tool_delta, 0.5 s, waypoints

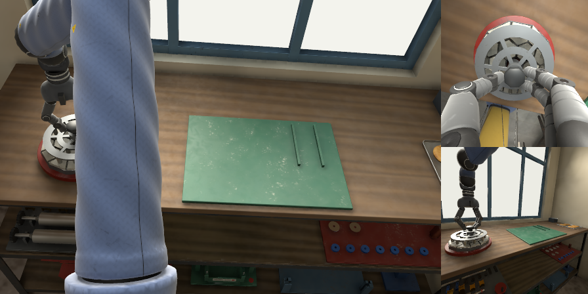R -382 864 836, 1 100 -1, 97 -1 23, 36, tips 0 -32 176, 15 27 178, -15 26 178. Base. Camera 986, 6 74 67, 100 -7 0

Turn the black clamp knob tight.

R501500500501501617484t500511497i500492498m500493498
